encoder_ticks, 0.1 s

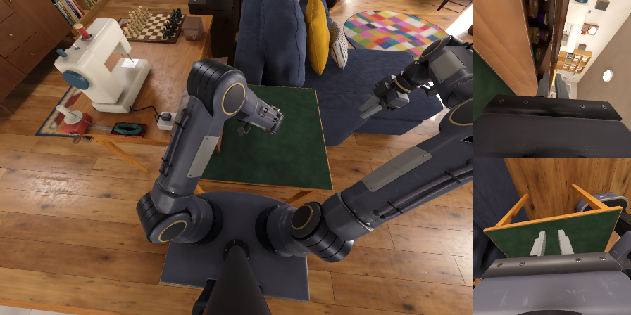R joints 26 30 3 63 -9 83 -109, 504 -442 182, 2 20 -98, -100 7 0, 26. L joints -42 62 -8 92 -83 96 58, 521 106 160, 49 86 -15, 0 17 99, 12. Torso joints 403. Base. Head 6 64. Camera 34 4 655, 43 5 -90, 10 -99 0
2349,2395,2080,2760,1949,2988,805,26,1567,2749,1960,3095,1102,3139,2705,12,403,0,0,2048,2114,2779

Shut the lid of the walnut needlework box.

2349,2395,2080,2760,1949,2989,805,26,1565,2757,1958,3092,1101,3143,2710,12,403,0,0,2048,2114,2779
